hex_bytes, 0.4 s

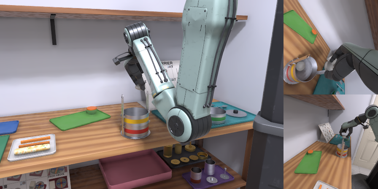R -10 211 946, 32 92 23, -40 -9 91, 24, tips 19 27 149, 20 85 150, 8 53 80, -14 50 71. Base. Camera 433, 0 26 97, 100 -1 0

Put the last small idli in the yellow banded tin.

8DF7D1A0E800800800EDC800800800800800800800800800800800800800800800
